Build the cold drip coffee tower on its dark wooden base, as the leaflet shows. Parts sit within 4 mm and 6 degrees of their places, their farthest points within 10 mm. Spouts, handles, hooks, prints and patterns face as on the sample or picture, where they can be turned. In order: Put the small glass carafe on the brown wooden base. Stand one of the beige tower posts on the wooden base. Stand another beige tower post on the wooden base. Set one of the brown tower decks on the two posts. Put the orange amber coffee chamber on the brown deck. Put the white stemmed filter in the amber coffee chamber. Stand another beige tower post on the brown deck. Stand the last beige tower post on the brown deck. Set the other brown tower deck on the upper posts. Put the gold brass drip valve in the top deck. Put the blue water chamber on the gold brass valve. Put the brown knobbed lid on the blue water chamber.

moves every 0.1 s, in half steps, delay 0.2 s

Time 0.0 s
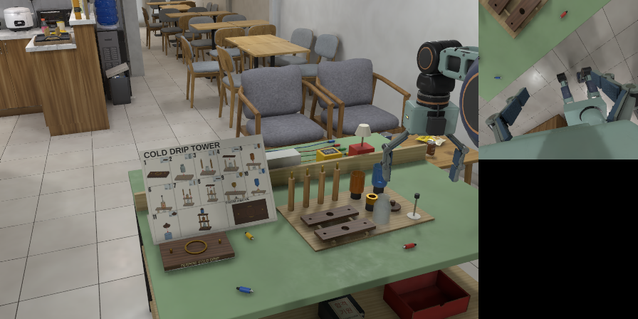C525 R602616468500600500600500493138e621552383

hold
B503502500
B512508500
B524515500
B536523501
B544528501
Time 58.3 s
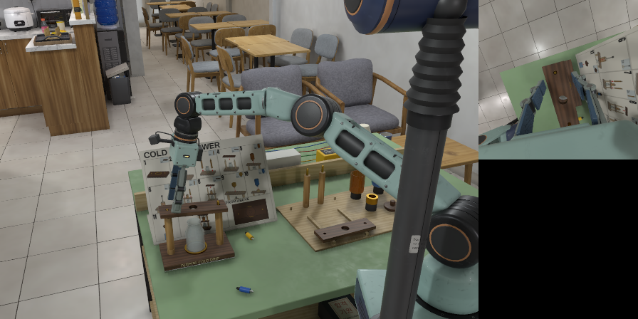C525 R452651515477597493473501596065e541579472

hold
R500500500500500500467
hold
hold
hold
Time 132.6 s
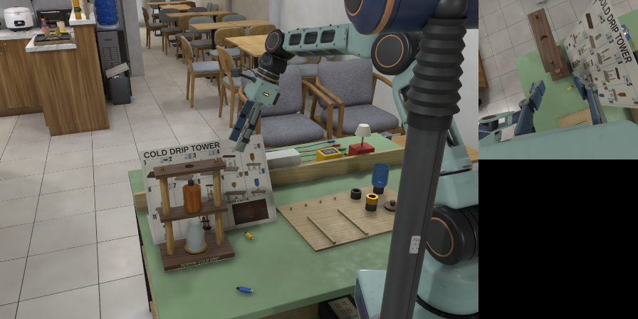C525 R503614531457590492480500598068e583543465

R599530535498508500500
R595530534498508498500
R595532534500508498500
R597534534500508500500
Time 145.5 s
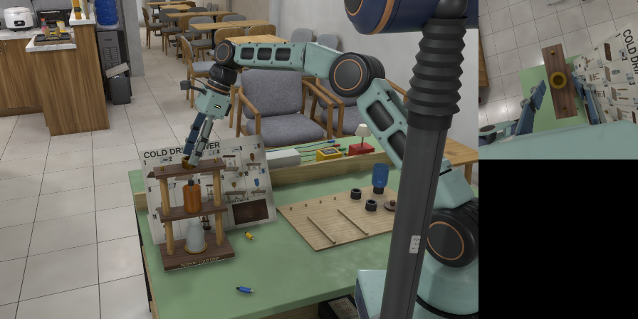C525 R467614519459590487468500595064e561556469

R562450525500510500500
R577468534500514500500
R590484541500518500500
R597498544498520500500
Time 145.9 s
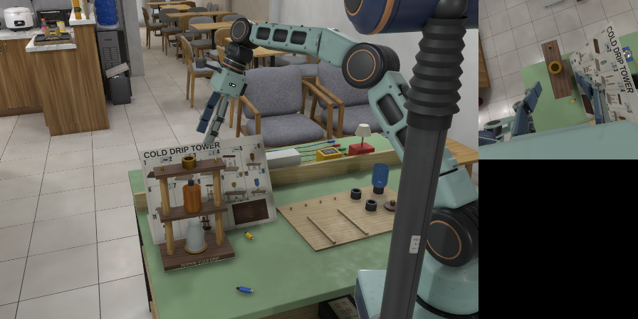C525 R481603524458590490475499597085e569549467

R596506542498520500500
R596512542500520498500
R594514542500520498500
R595518544500522498500
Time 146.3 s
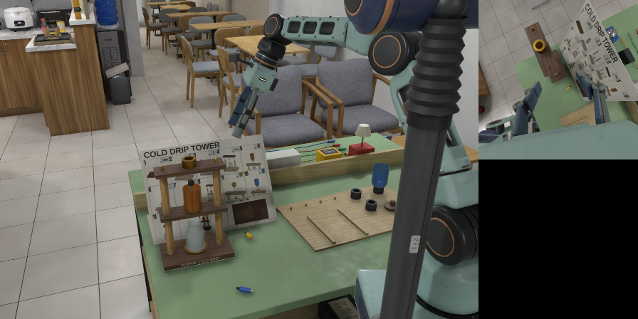C525 R502603533457590496491499600085e581543464

R593520544500520500500
R593520544500520500500
R593524544500522498500
R593526544500522500500
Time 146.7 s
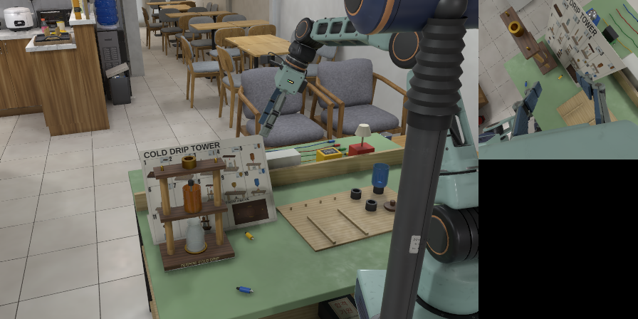C525 R522608543457590503507500600085e590540462

R591526543500520500500
R593528544500520498500
R591530543500520498500
R590530541500520500500
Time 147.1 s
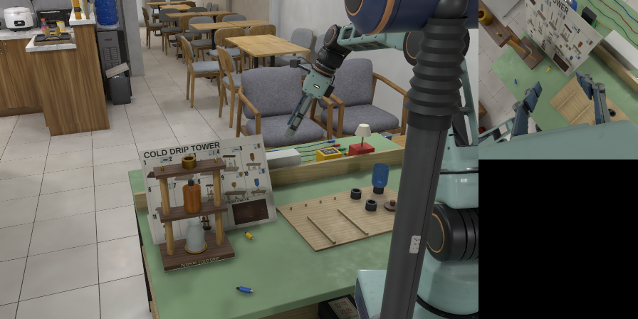C525 R543614553458590510523499597085e596539462

R591530543500522500500
R589532543500522500500
R588534540500520500500
R591536543500520498500
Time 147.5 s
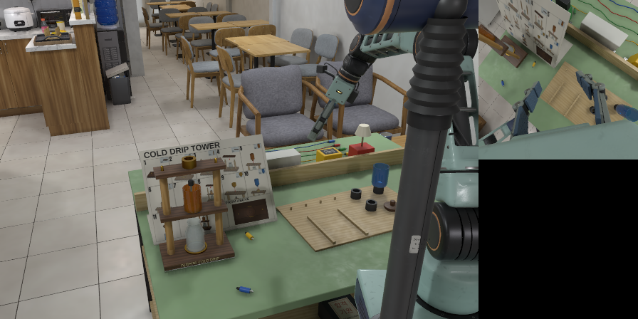C525 R562620562460590517538500593085e602541465

R591536543500522498500e518518524
R587538542500522500500e518520524
R587538542502520500500
R587538542502520500500
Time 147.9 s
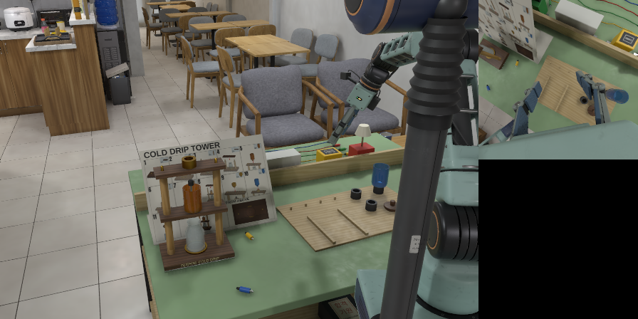C525 R582628571463590522552500585085e606546471

R587542542500520498500
R585544542500520498500
R585546542500520500500
R585546542500522500500
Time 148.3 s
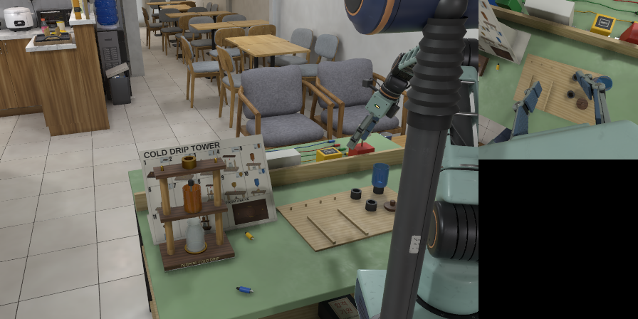C525 R601637581467590528564500577085e613552477

R581550543502520500500
R581554543502520498500
R577558542500520498500
R566562538500516500500
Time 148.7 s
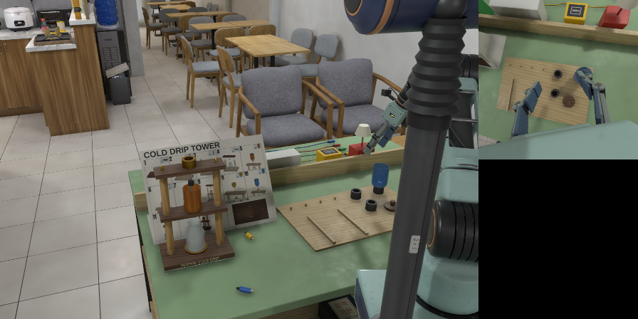C525 R620648590471590532575500566085e619563485

R554562534502514500500
R534550525502510498500
R513534515
R503518507
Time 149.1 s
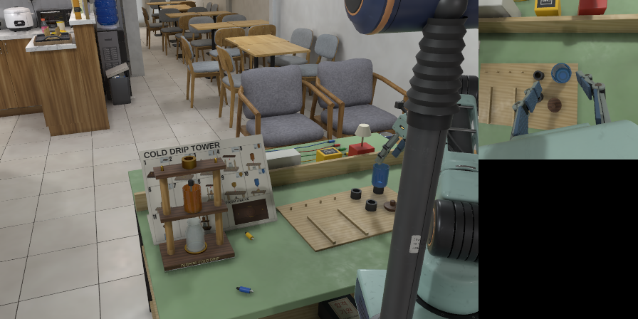C525 R631661597474590535581501558085e624576492

hold
hold
hold
hold
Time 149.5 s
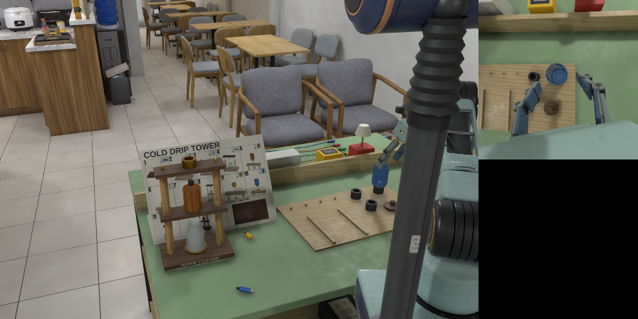C525 R632663598475590536581500558085e624578493

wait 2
R497510504
R493524507
R487538514500502502500
R486546518
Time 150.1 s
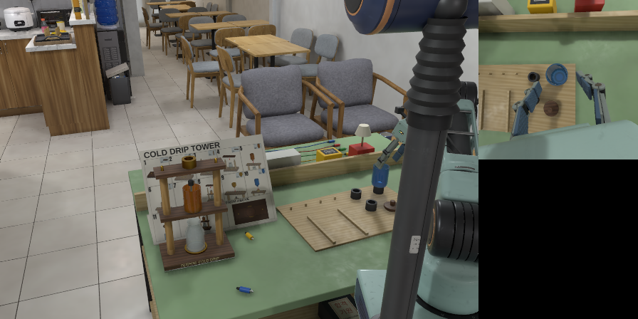C525 R631666599475590536581500558085e624579493

R489542516
R491534513
R492526511
R494520509
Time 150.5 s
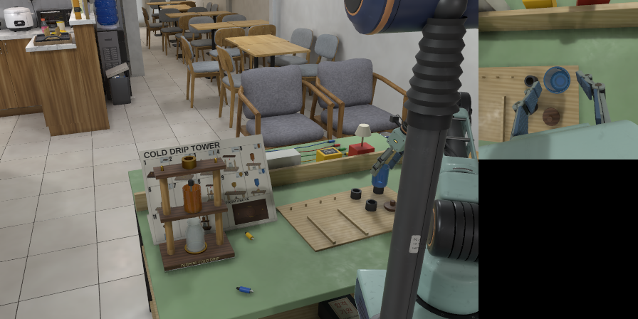C525 R628675602475590535582501557085e624586497

R497510504
hold
R500498500500500500464
R500500500
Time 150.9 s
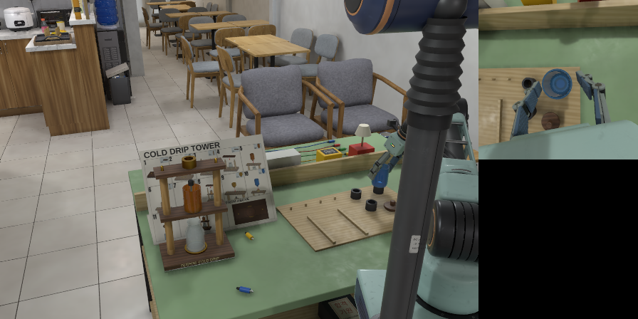C525 R628677603475590536582500557085e623589498

hold
hold
hold
hold
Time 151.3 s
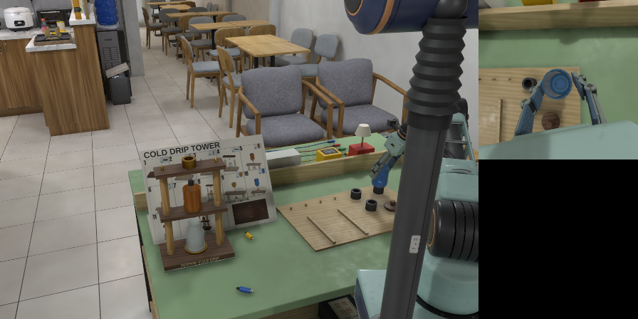C525 R628677603475590536582500557057e623589498

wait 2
R500484500500500500490
R500466500
R498446500
R493436496
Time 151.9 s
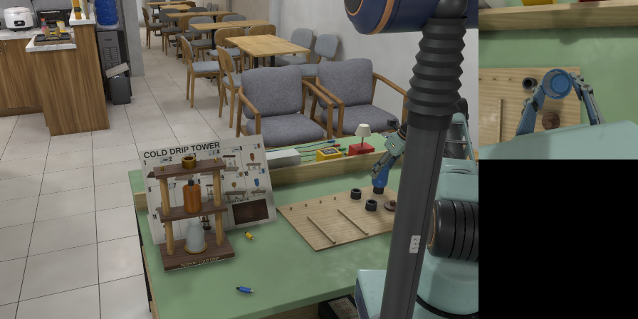C525 R628675603475590535582501557056e623587497

R476426487
R458422477
R441422468
R432428464e455420462
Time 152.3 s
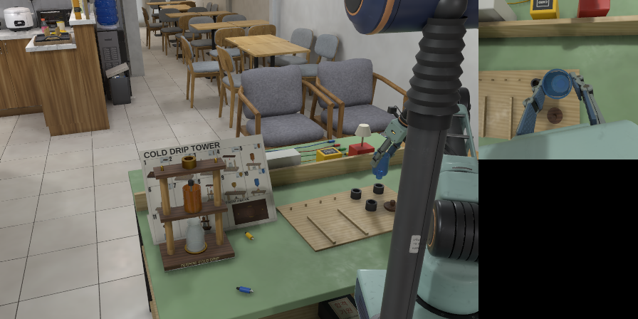C525 R624661602475590536582500557056e620575493

R426436460
R421440459500498500500
R421444459
R421446459
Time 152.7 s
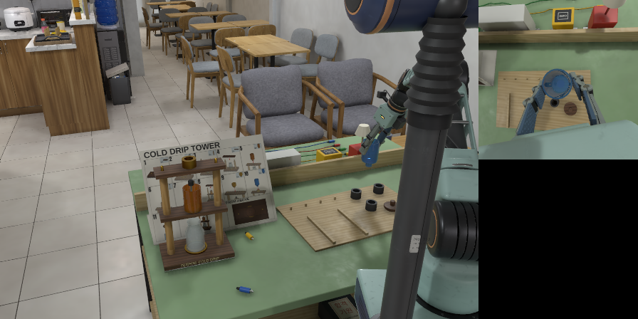C525 R609646593475590536582500557056e610558483

R419450457
R417450456
R417452456
R417454456498498502500
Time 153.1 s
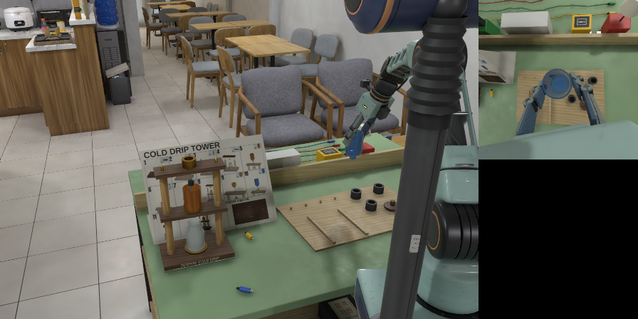C525 R591634584475590536582499558056e602547473

R417456456
R415458456
R413458456
R415458456
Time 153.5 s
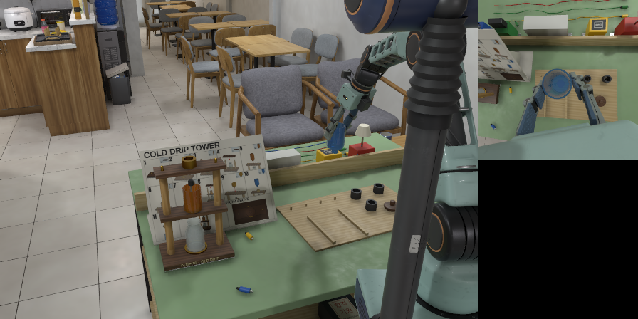C525 R573624574474590536581500558056e595540463

R415458456
R413460456500498500500
R414462454
R412464453
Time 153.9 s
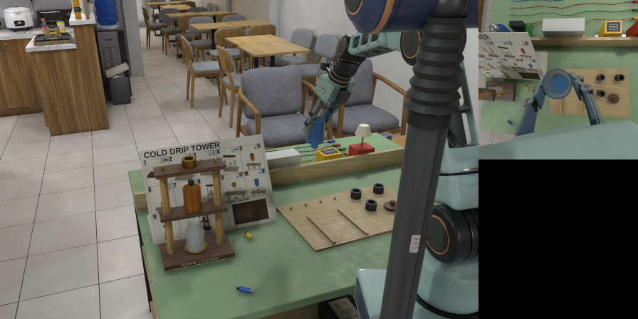C525 R554615565475590536581500558056e589536455

R412462453
R411464455
R411464455
R410466453
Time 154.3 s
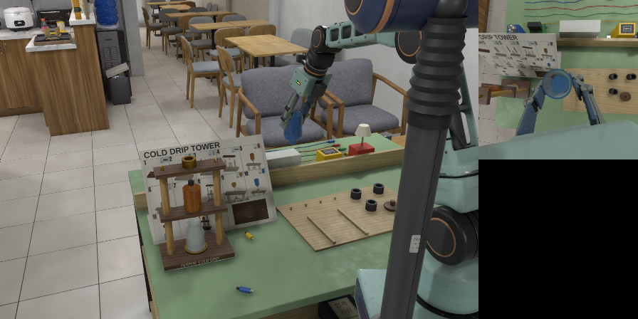C525 R535607554475590535581500558056e584534448

R410468453
R410470453500498502500
R410472453
R410472453
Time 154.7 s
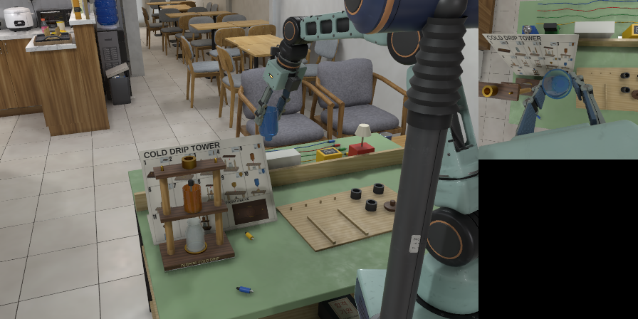C525 R515600544475590535581500558056e579534445

R410474453
R409476455
R408480453500498500500
R408484453
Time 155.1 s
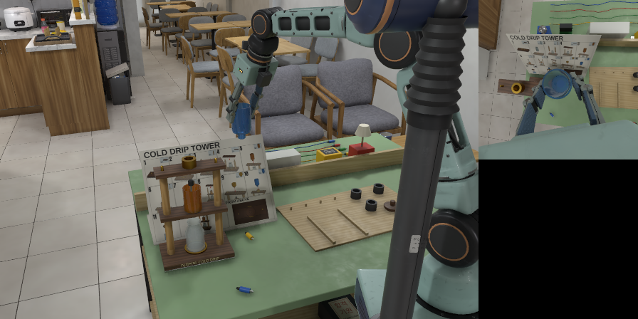C525 R496594534475590535581500559056e571536445

R408490453
R412498453
R423514460
R439526469
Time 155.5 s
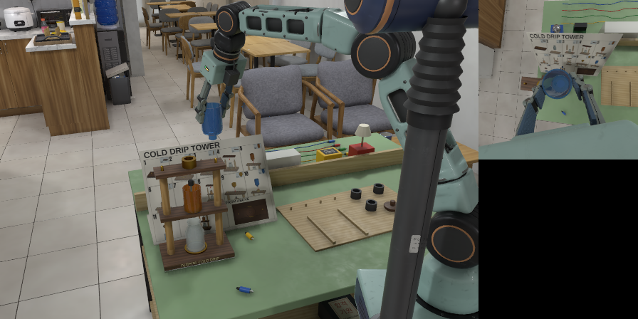C525 R475591523475590535581500559056e560541446

R465532483
R487530493
R498518498500498502500
hold
